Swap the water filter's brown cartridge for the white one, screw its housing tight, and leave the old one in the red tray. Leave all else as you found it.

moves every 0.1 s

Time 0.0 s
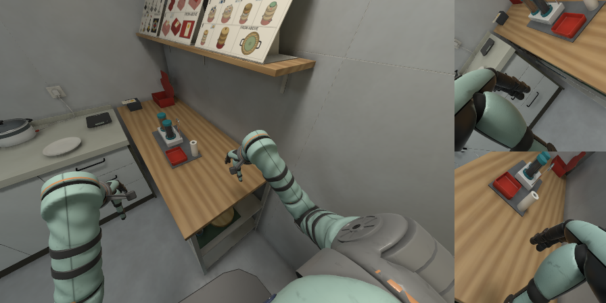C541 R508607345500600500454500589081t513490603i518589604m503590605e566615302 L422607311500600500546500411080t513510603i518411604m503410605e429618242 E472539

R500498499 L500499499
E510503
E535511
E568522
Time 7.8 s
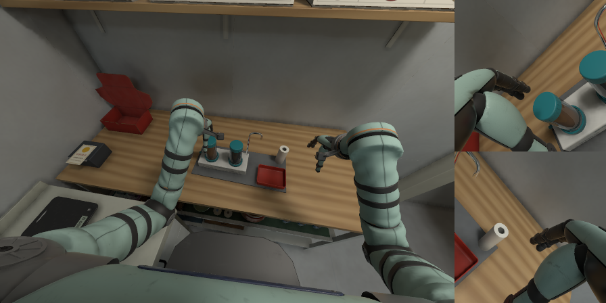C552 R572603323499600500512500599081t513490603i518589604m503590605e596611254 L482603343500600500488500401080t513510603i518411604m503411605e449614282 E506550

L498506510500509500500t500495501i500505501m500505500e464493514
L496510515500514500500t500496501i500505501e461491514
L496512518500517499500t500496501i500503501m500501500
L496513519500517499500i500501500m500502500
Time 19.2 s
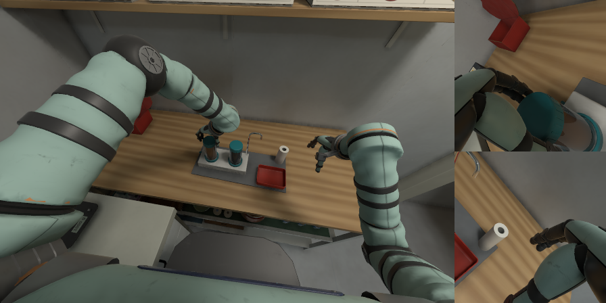C553 R572604322499600500511500599081t513490603i518589604m503590605e596611254 L480626360500600500588500452069t513501604i518420606m503420606e461528314 E506550

L499499498500553500500e445499509
L499499499500552499500e437508508
L498498501500552499500
L498498500500552499500
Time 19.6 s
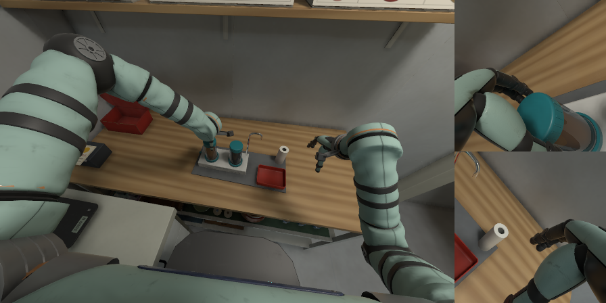C552 R572604323499600500511500599081t513490603i518589604m503590605e596611254 L480625360499600500527500404068t513501604i518420606m503420606e438529317 E506550

L499500499500552499500e457503495
L499499499500552499500
L498499499500552499500e477497494
L498499499500553499500
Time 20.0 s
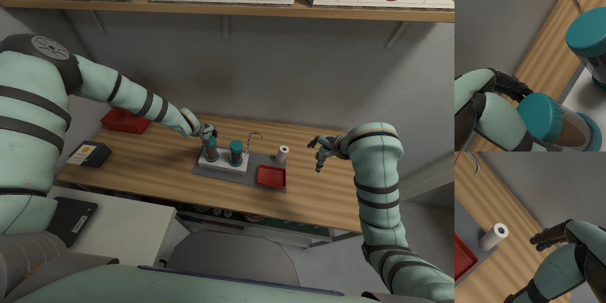C552 R573603323499600500512500599081t513490603i518589604m503590605e596611254 L481625360499600500442500419068t513501604i518420606m503420606e424528315 E506550

L499499500500553499500
L499498500500552499500e517500504
L499498500500552499500e512513506
L499499499500552500500e508525508
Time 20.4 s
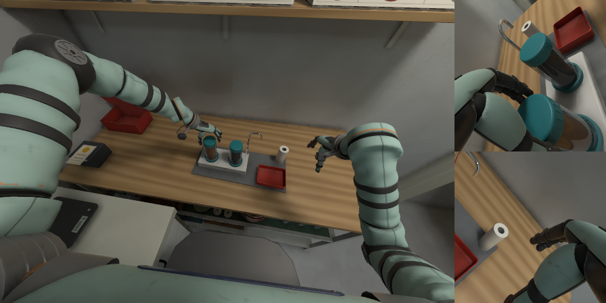C552 R572603323499600500511500599081t513490603i518589604m503590605e596611254 L481625360501600501401501486068t513501604i518420606m503420606e428528316 E506550

L498499499500552501500e506537508
L497500500499552501500
L497499501499551501500
L500500499500552501500e542543504
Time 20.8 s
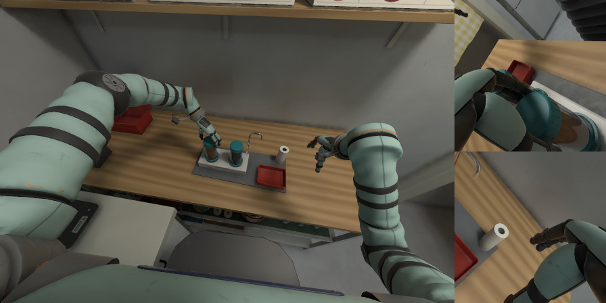C552 R573604322499600500512500599081t513490603i518589604m503590605e596611254 L480626360500600500421500561068t513501604i518420606m503420606e437543319 E506550

L501498499500538500500
L501498499499516500500
hold
hold
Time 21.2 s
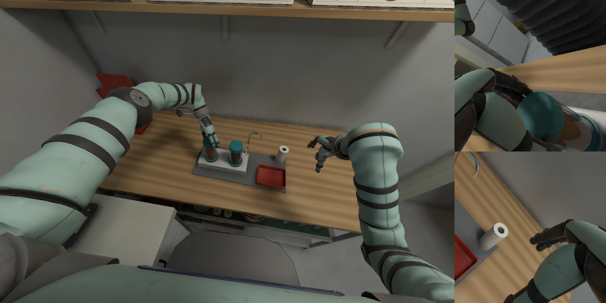C553 R572604322499600500512500599081t513490603i518589604m503590605e595611254 L480625360500600500438500579068t513501604i518420606m503420606e445552319 E506550

hold
L499499498
Lt500496500i500502500m500502500
L500498498501498500500t500494500i500508500m500508500
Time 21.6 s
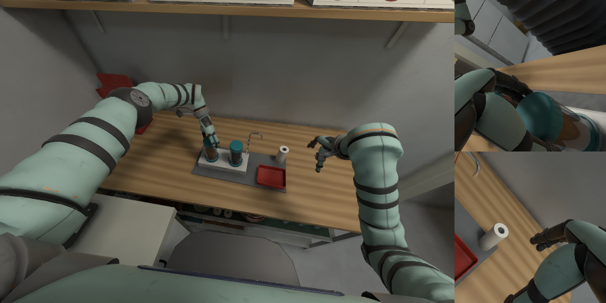C553 R572604322499600500512500599081t513490603i518589604m503590605e596611254 L480626360500600500438500578066t513500604i518421606m503421606e445552319 E506550

L500498498501497500500i500510500m500506500
L499499498t500495500i500504500
Lt500495500i500503499m500504499
Lt500490500i500504500
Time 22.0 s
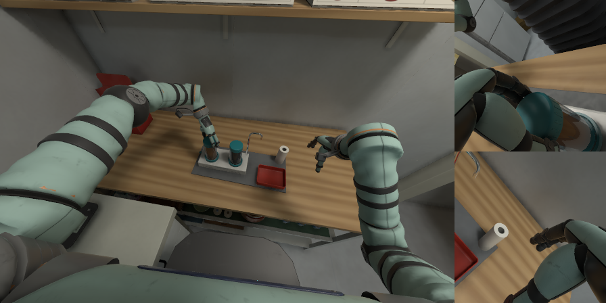C552 R572603322499600500512500599081t513490603i518589604m503590605e596611254 L480626360500600500436500577054t513494604i518428605m503428605e444551319 E506550

L499499499500499500500t501477498i499514499m500508499
L499498499500496500500t502466493i499522497m501511498
L499498498500488500500t502470494i499520497
L500499498500471500500t502473495i499519498
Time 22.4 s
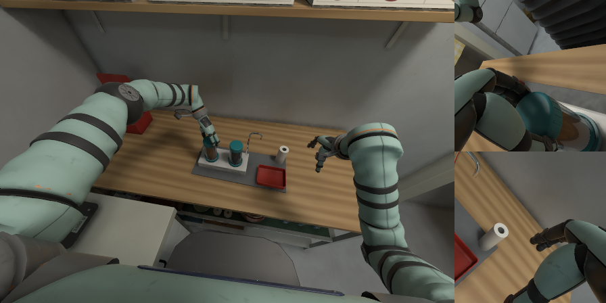C552 R572604322499600500512500599081t513490603i518589604m503590605e595611254 L480626360499600500425499566050t512492605i518429605m503429605e441549319 E506550

L500498498500456500500t502478497i499515499m500509499
L499498498500450499500t501483498i499511499m500507499
L499498499500448499500t501488499i499508500m500505500
L500498499500448499500t502491500i500506500m500504500
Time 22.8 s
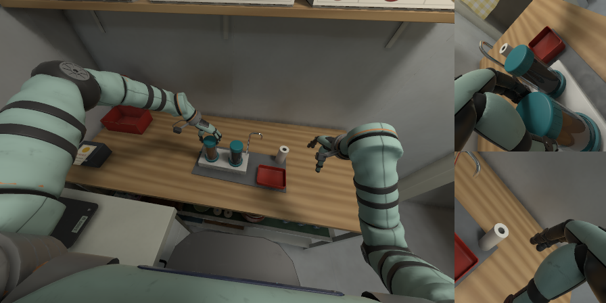C552 R573603323499600500512500599081t513490603i518589604m503590605e596611254 L480626360499600500400499497051t512492605i518428606m503429605e425538317 E506550

L500498499500448499500t502494500i500505500m500503500
L500498499500448499500t501492500i499506500m500504500
L500498499500448500500t502486498i499509499m500505499
L500498499500449500500t502478497i499514499m501508499
